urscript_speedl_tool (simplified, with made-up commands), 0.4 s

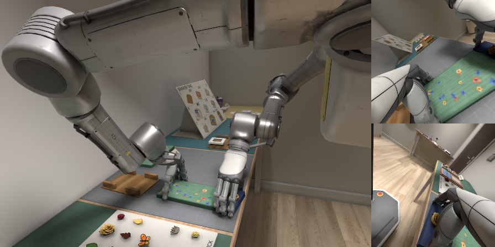R 129 411 611, 0 100 -1, -53 -1 -85, 104, tips 9 -12 131, 25 112 134, 7 111 134, -11 112 132. L -48 409 698, 1 100 2, -42 2 -91, 104, tips 9 10 132, 25 -111 135, 7 -110 136, -11 -111 132. Camera 426, -1 27 96, 100 4 0

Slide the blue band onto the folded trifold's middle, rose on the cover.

right: speedl(in_tool([-0.020, -0.002, -0.001, 0.00, 0.01, -0.21]), a=5)
right: rq_move(29)
right: set_thumb([-0.002, -0.001, 0.000])
right: set_index([0.000, 0.000, -0.003])
right: set_middle([-0.002, 0.003, -0.001])
right: set_ring([0.000, 0.000, 0.000])
left: speedl(in_tool([0.000, -0.001, 0.000, 0.00, 0.00, 0.00]), a=5)
left: rq_move(34)
left: set_thumb([0.000, 0.001, 0.002])
left: set_index([0.000, 0.000, 0.000])
left: set_middle([0.000, 0.000, 0.000])
left: set_ring([0.000, 0.000, 0.000])
